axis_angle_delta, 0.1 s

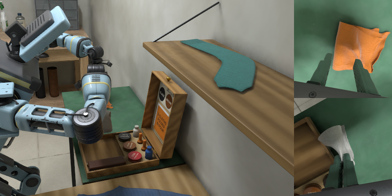R 450 -114 140, 4 16 -99, 23 96 16, 4. L 522 262 86, 1 -11 -99, 1 -99 11, 40. Base. Camera 230 -1276 799, 33 83 -44, 94 -34 6

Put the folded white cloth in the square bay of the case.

right position: -0.5 -1.2 -0.2; rotation: 0.35 -0.06 0.93 8.6; gripper: 0.5
left position: 0.0 0.0 0.0
